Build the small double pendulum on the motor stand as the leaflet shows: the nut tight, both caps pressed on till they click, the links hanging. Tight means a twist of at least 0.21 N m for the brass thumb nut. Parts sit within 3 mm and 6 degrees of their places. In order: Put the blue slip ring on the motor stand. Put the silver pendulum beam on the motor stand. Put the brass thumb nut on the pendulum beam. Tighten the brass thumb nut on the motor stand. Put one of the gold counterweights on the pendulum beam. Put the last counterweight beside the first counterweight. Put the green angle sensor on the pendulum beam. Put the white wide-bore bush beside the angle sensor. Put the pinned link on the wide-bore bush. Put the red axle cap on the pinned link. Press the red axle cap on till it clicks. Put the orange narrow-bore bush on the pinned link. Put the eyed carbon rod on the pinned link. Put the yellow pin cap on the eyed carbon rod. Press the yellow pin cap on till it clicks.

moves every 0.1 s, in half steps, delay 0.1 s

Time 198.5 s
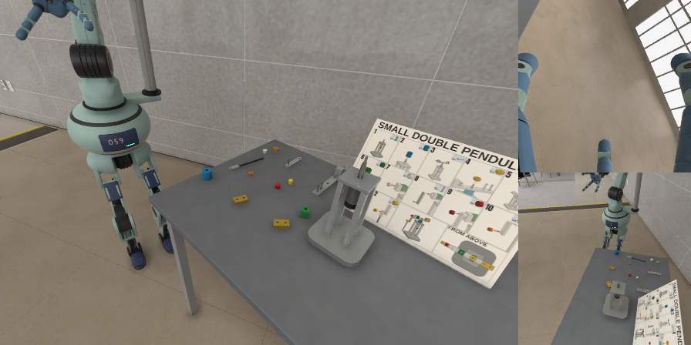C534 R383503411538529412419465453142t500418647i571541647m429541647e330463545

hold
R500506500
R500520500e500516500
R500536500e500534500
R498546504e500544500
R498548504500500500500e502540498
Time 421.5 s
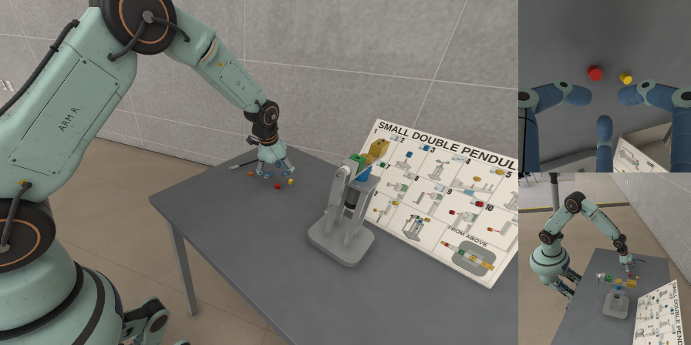C534 R523614422527593524588466533030t500477633i520512633m480512633e454503360

hold
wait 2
R498502498
hold
R500500500
hold
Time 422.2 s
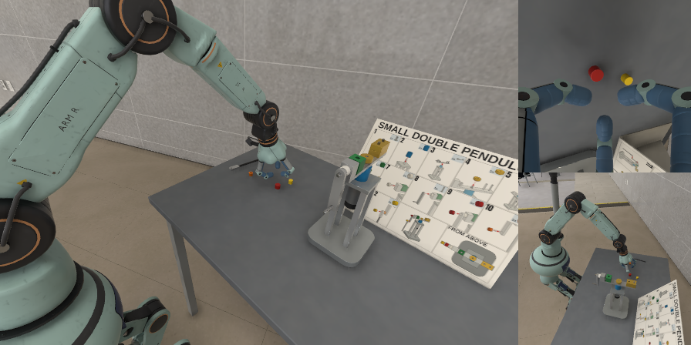C534 R522614421527593525588466533030t500477633i520512633m480512633e454503360

hold
R504510504494500508500t500497500i502501500m498501500
R510520510486500516500
R514532514478500524500m498501500
R512540514472500530500
R506546508474500528500
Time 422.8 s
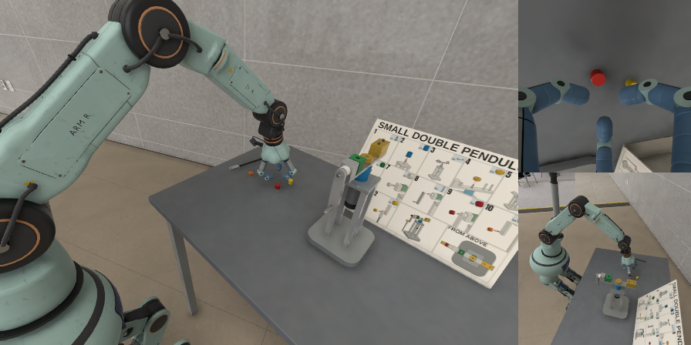C534 R524619423516598515591479536035t500474633i522512633m478512633e459510364

R502552502480500522500
R500552500490500512500
R500544500
R500524500
R500508500
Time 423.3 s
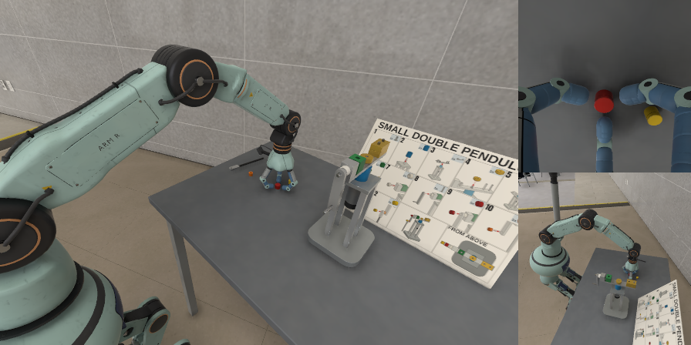C534 R524632423500600500593500537035t500474633i522513633m478513633e468527372

hold
Ri501501500
Rt500506500i495498500m504498500
hold
Rm504498500
Rt500503500i496497500m504497500
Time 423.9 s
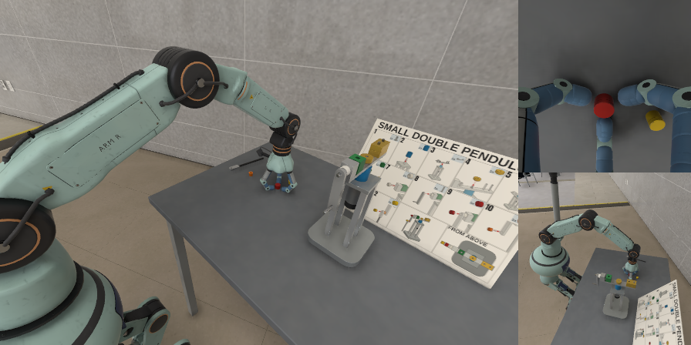C534 R524633423500600500593500537029t500478633i519511633m480511633e468527372

Rt500503500i496497500m504497500
Ri496497500m504497500
Rt500503500i495497500m505498500
Rt500504500i495497500m505498500
Rt500500499i499500499m501500499
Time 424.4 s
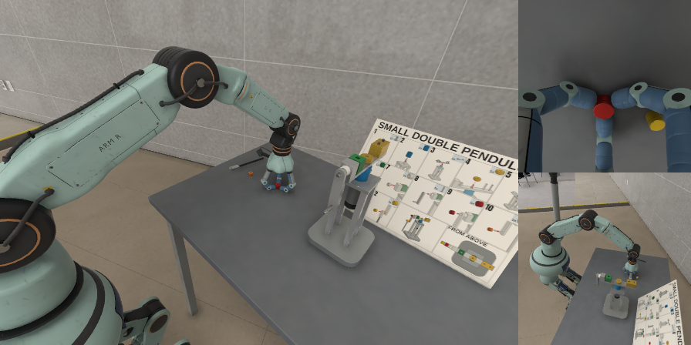C534 R524633423500600500593500537018t500482633i514508633m485508633e468527372

Rt500504497i493496495m507496495
Rt500509493i487493489m513492489
Rt500512492i483490486m517490486
R500496500i484491487
R500476500m515491488
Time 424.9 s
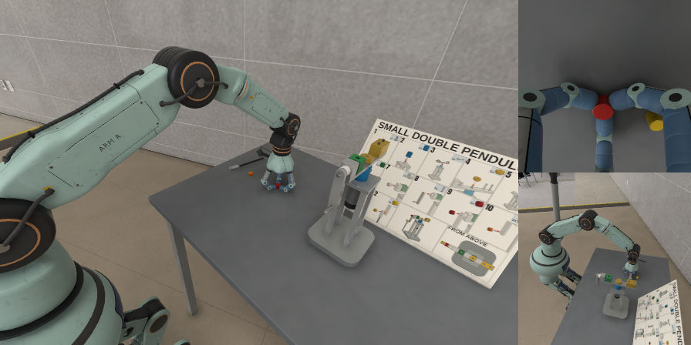C534 R524633423500600500593500537014t500484632i512507632m487507632e468527372

R498456494500502502500
R484442468502510512500
R468440438504520522500
R452438418508528530500
R443440414510532534500
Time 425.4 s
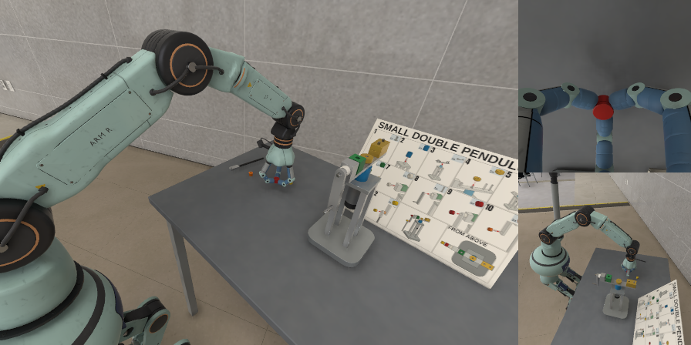C534 R521621417492600502595507530014t500484632i513507632m487507632e466518366

R437438416514534536500
R432438422516534536500
R430438422518538538500
R436442422520540538500
R446446418524544538500
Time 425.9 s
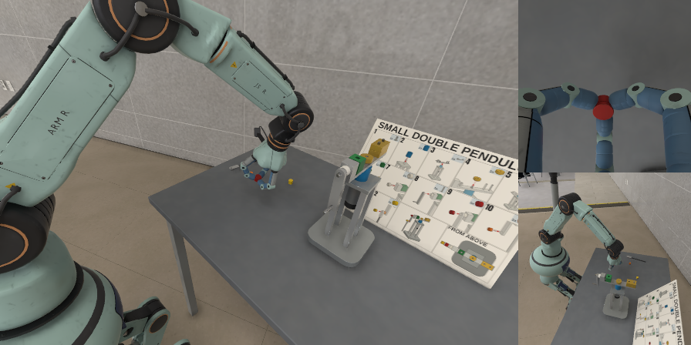C534 R503604395466591522594535502014t500484632i513507632m487507632e459499348

R458450418528546536500
R474454416532548534500
R491460412534552530500
R508466416534552522500
R520468422534550516500
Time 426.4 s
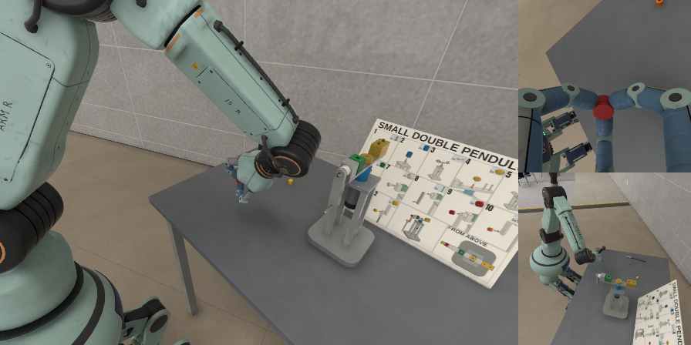C534 R493590373460567562573564478014t500484632i513507632m487507632e453490331

R530466432536552510500
R538464446536552506500
R546462456534552500500
R554462464532552496500
R560464466530552494500
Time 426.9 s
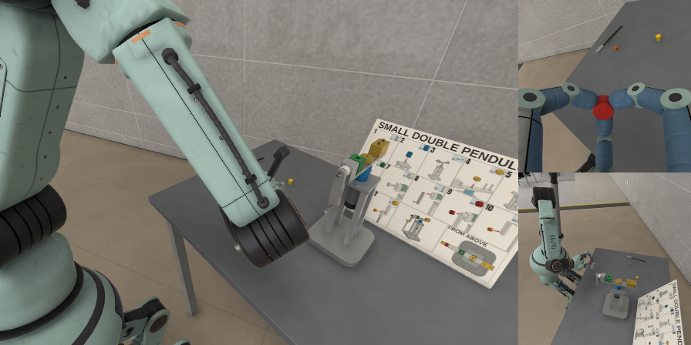C534 R504579357494538592554579471014t500484632i513507632m487507632e454489319

R564464468528552494500
R566466468526552492500
R568468464524554492500
R566472456522554494500
R562474452522552494500
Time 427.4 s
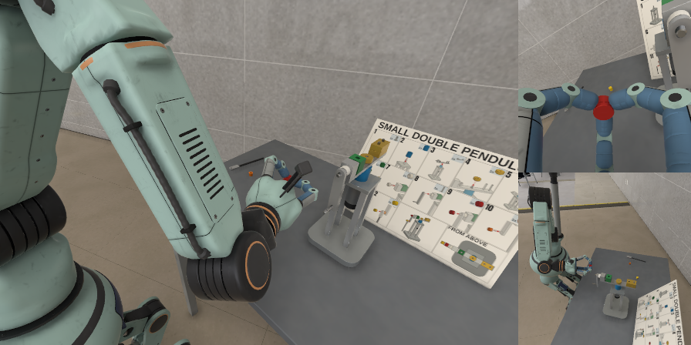C534 R523569348542513590544584467014t500484631i512506632m487507632e454489316

R554480460518544494500
R546486474512534496500
R538494498506520498500
R528498518
R518500520
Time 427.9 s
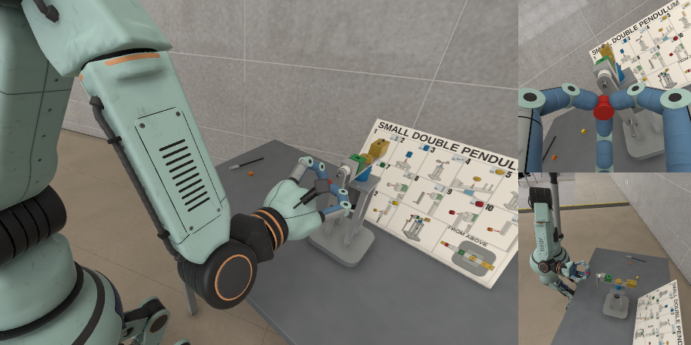C534 R538564339571499571535587465014t500484631i512507632m487507632e454489316

hold
hold
Rt500510494i483492487m515490488
hold
R504500504496502504500
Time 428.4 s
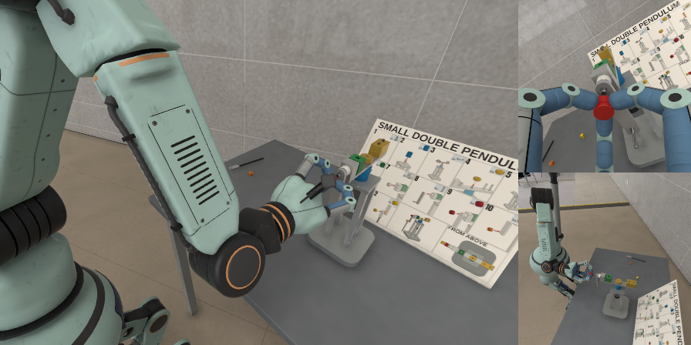C534 R540564341571499570535587465014t500484631i512507632m487507632e455490318

R506498506494504506500
R508496508494506506500
R508498506494506506500
R506500506
R504500506
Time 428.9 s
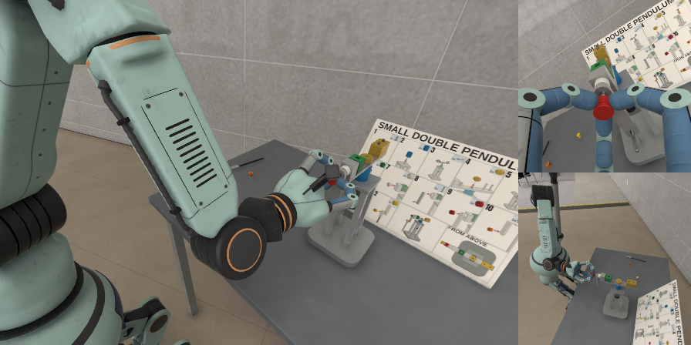C534 R542563342573506568530587460014t500484631i512507632m487507632e451488320

hold
hold
hold
R502500500
R504500500
R504500502
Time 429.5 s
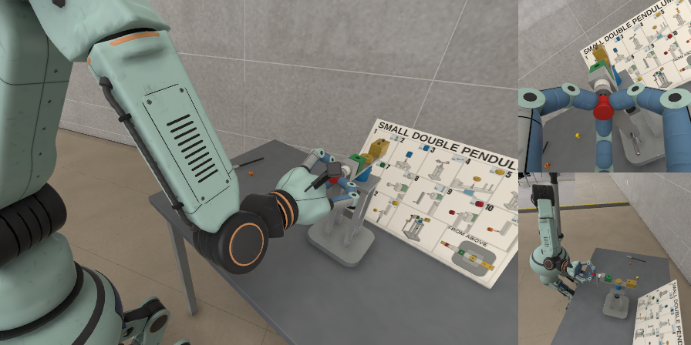C534 R543563343574506567530587460014t500484631i512507632m487507632e451488320

R504500502
R504500504
R504500504
R504500504
R506500506
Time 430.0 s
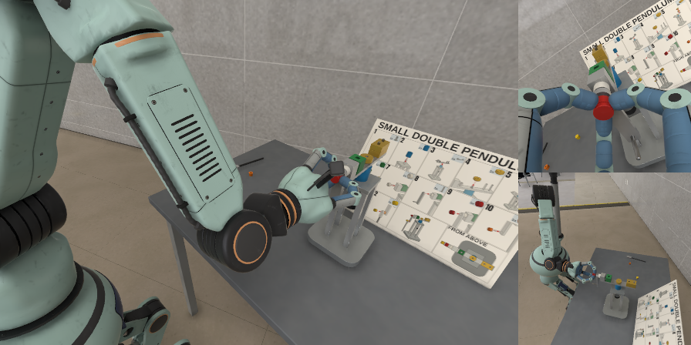C534 R544564344574506567530587460014t500484631i512507632m487507632e451488320

R506500508
R504500506
R502500502
hold
hold
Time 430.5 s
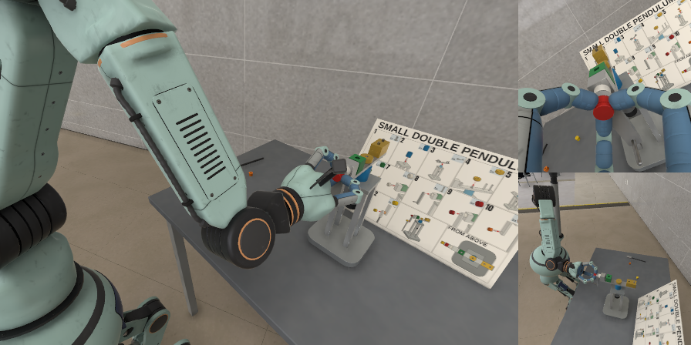C534 R545563345574506567530587460014t500484631i512507632m487507632e452488321

R502500500
R504500502
R504502504
R506502506
R508502508
R508502508
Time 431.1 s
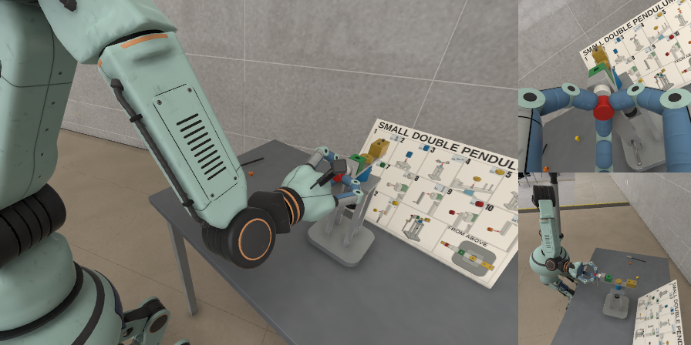C534 R545564345574506567530587460014t500484631i512507631m487507631e452488321

R508504508t500509496m515491488
hold
hold
R508504508
R510504510
hold
